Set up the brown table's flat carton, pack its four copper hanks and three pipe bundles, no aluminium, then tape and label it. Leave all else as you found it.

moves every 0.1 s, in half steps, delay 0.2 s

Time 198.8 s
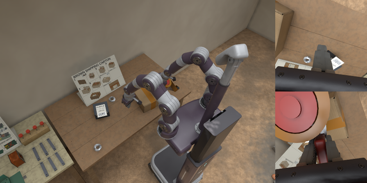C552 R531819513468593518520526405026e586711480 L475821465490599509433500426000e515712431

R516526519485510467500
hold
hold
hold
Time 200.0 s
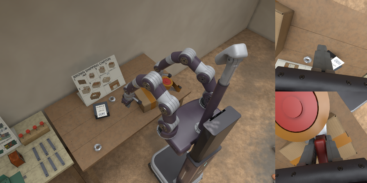C552 R535833522502600501511501401026e573724493 L475821466490599509433500426000e515712431

B500502507
B501505519
B501509532
R500498496 B501513545
R500498496501500497500 B501517556
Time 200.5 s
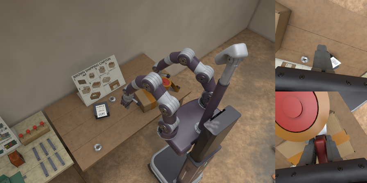C552 R531833519502600501515500401026e570724492 L473820461490599508436500423000e514712428

R500496496 B501519564
R501494497502500496500 B501520571
B502521575
B502522576
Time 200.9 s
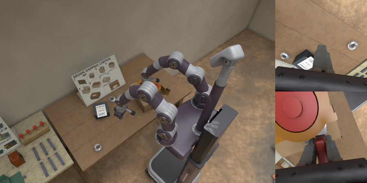C552 R508833503503600501531500405026e554724484 L461821436489599506450500413000e508712413

B501522575
B501521571
B501519565
B501516556
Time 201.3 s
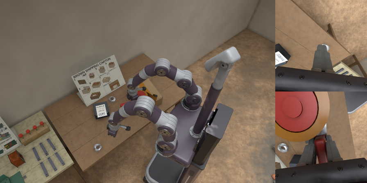C552 R487833482503600502549500413026e533724470 L454821406488599504468500405000e505711390

B501512544
R505496504499500498500 B501509532
B501505519
hold
